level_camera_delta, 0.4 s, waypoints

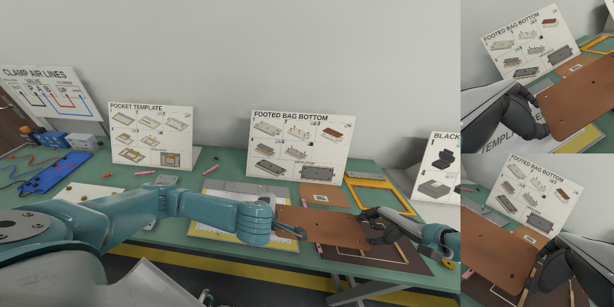R 402 477 200, -30 95 7, 15 -2 99, 25, tips 15 19 124, 15 74 125, 6 43 75. L 136 477 240, 30 95 -3, -15 2 -99, 25, tips 15 -19 124, 15 -74 125, 6 -44 74. Base. Head 28 41. Camera 554, 0 65 76, 100 0 0

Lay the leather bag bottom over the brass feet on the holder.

R496500501500500501499t505500500i500500501m500500500 L502499499500500499499t506500500i501500500m500500499 B497509500
